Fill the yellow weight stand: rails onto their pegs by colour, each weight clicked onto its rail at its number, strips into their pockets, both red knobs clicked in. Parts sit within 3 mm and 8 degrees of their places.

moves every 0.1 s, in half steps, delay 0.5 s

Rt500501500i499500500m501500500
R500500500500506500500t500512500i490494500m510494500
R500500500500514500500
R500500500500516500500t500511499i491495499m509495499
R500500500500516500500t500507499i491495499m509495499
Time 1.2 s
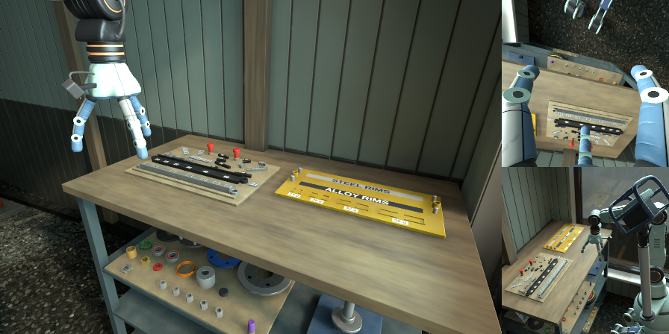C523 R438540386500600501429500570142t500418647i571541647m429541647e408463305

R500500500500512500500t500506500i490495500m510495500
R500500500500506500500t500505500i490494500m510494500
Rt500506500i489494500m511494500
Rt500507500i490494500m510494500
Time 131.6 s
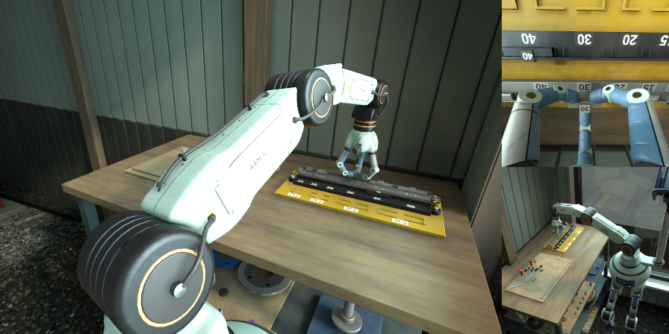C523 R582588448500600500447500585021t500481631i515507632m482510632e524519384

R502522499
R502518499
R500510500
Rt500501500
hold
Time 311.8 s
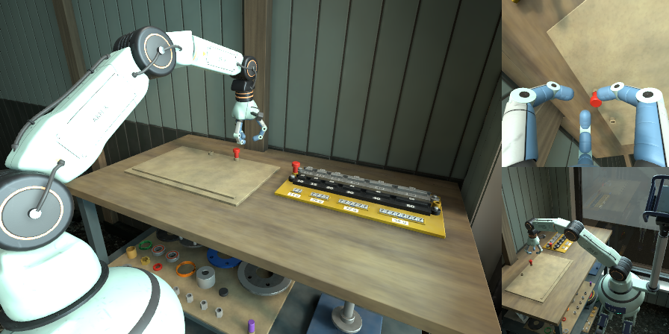C523 R495574494506599510400506498037t500473633i523514633m477513633e444502417

hold
hold
hold
R501516502
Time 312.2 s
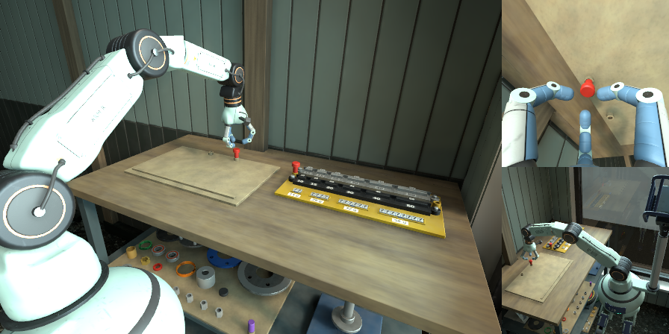C523 R488580500506599512400507497037t500473633i523514633m477513633e439503420

R501532502
R500536500
R499526498
R499512498
R500504500
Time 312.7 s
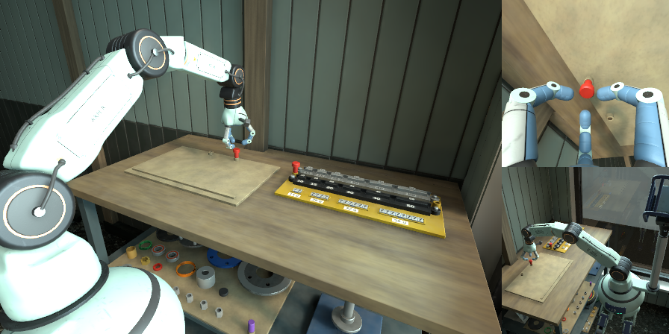C523 R488581500506599512400507497038t500473633i523514633m477513633e439503420

hold
hold
Rt500507500i496497500m505498500
hold
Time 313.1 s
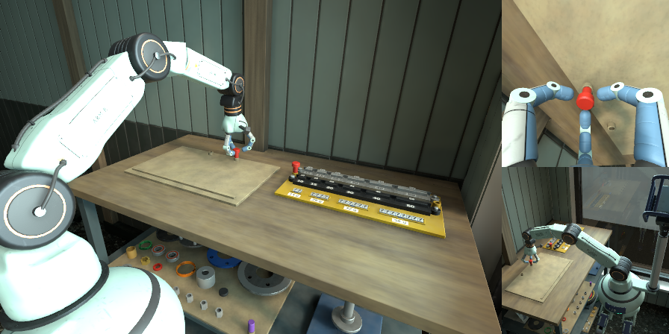C523 R488587500506599512400507497038t500473633i523514633m477513633e439504421

Ri496498500m505497500
Rt500503500i496498500m504497500
Rt500502500i496498500m504497500
Rt500503500i496498500m505497500
Rt500498500i496497500m500500499
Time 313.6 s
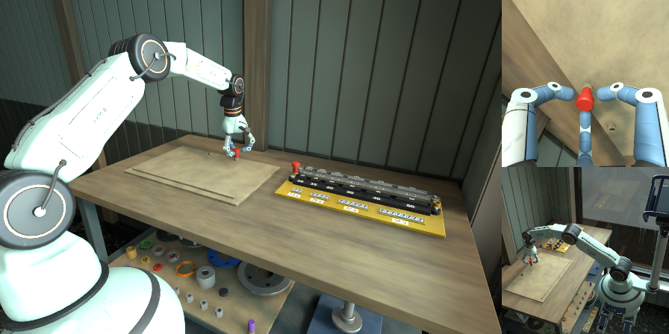C523 R488588500506599512400507497033t500476633i522512633m479513633e439504421

Rt500501498i498499498m503498497
R500498500t500502497i497498497m504497496
R500480500t500502498i498500498m503498498
R502458499
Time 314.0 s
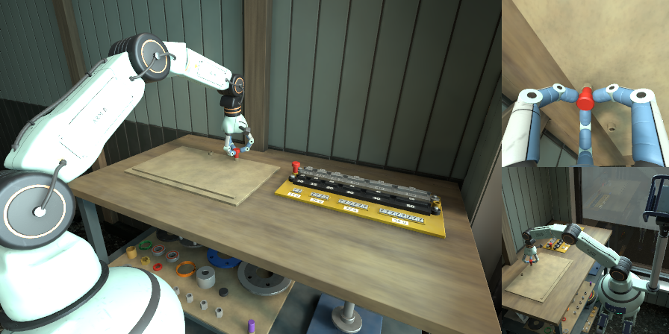C523 R488588500506599512400507497023t500480633i517510633m483510633e439504421

R513434490500504500500t500501500
R530424480500508500500i498499499
R556438461500514500500
R579464442500520500500
